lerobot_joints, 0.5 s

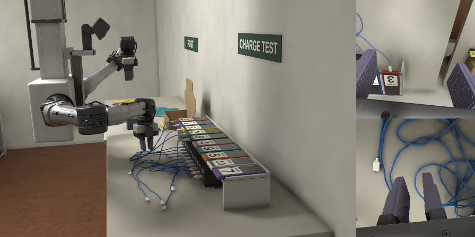R joints 101 61 -101 125 93 -86 132, 418 -272 106, 0 0 -100, 93 37 0, 21. L joints 122 51 -79 124 128 -106 81, 330 207 347, 0 0 -100, 0 100 0, 94. Torso joints 258. Base. Camera 473 -1931 613, 5 97 -23, 100 -6 -3
{"right_j1.pos": 100.8, "right_j2.pos": 61.3, "right_j3.pos": -100.7, "right_j4.pos": 125.4, "right_j5.pos": 93.3, "right_j6.pos": -86.0, "right_j7.pos": 131.6, "right_grip.pos": 22, "left_j1.pos": 122.4, "left_j2.pos": 50.9, "left_j3.pos": -79.3, "left_j4.pos": 123.9, "left_j5.pos": 128.4, "left_j6.pos": -106.3, "left_j7.pos": 80.7, "left_grip.pos": 100, "t1.pos": 258.3, "forward.pos": 0.0, "left.pos": 0.0, "turn_left.pos": 0.0}

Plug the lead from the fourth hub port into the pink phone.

{"right_j1.pos": 99.3, "right_j2.pos": 69.0, "right_j3.pos": -101.4, "right_j4.pos": 134.6, "right_j5.pos": 90.4, "right_j6.pos": -85.9, "right_j7.pos": 153.9, "right_grip.pos": 22, "left_j1.pos": 122.4, "left_j2.pos": 50.9, "left_j3.pos": -79.3, "left_j4.pos": 123.9, "left_j5.pos": 128.3, "left_j6.pos": -106.3, "left_j7.pos": 80.7, "left_grip.pos": 100, "t1.pos": 258.4, "forward.pos": 0.1, "left.pos": 0.0, "turn_left.pos": 0.0}
